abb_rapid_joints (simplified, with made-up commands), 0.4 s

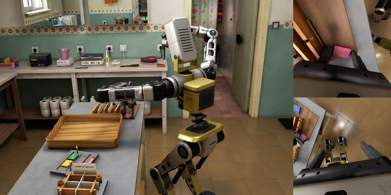R joints 155 38 -121 96 -41 101 -131, 356 -190 364, 0 0 -100, 0 -100 0, 110. L joints 85 50 -93 117 -97 85 -15, 385 180 25, 0 0 -100, -99 -13 0, 60. Torso joints 309. Base. Camera -1089 1286 831, 71 -61 -35, -66 -75 -3
T_ROB_R: MoveAbsJ [155.4,37.9,-120.7,95.8,-41.0,101.2,-131.3], v10, fine, tool0;
T_ROB_R: g_MoveTo 110.0;
T_ROB_L: MoveAbsJ [84.6,49.9,-93.4,116.9,-96.6,84.8,-15.1], v10, fine, tool0;
T_ROB_L: g_MoveTo 60.1;
Set_torso [308.9];
Set_base [0.0,0.0,0.0];

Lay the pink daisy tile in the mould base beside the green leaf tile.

T_ROB_L: MoveAbsJ [84.6,50.0,-93.5,116.9,-96.6,84.8,-15.6], v10, fine, tool0;
T_ROB_L: g_MoveTo 44.1;
